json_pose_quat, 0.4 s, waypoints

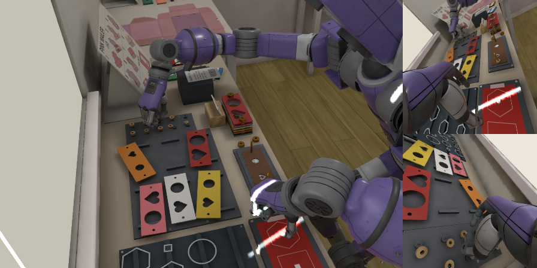R 649 -252 29, 0 -1 -100, 63 77 -1, 8, tips 18 30 107, 18 64 108, 6 44 74, -10 40 66. L 463 230 97, 0 -1 -100, -45 89 -1, 46, tips 15 -5 125, 15 -88 126, 6 -44 74, -10 -40 66. Base. Camera 664 669 717, -12 -77 -63, -98 21 -7
{"right": {"position": [0.649, -0.252, 0.029], "rotation": [0.001, -0.336, -0.942, 0.004], "gripper": 0.008, "thumb": [0.018, 0.030, 0.107], "index": [0.018, 0.064, 0.108], "middle": [0.006, 0.044, 0.074], "ring": [-0.010, 0.040, 0.066]}, "left": {"position": [0.463, 0.230, 0.097], "rotation": [0.001, -0.230, 0.973, -0.004], "gripper": 0.046, "thumb": [0.015, -0.005, 0.125], "index": [0.015, -0.088, 0.126], "middle": [0.006, -0.044, 0.074], "ring": [-0.010, -0.040, 0.066]}, "base": [0.000, 0.000, 0.000]}

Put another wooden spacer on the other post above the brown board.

{"right": {"position": [0.649, -0.251, 0.003], "gripper": 0.007, "thumb": [0.018, 0.031, 0.106], "ring": [-0.010, 0.040, 0.065]}, "left": {"index": [0.015, -0.089, 0.126]}}
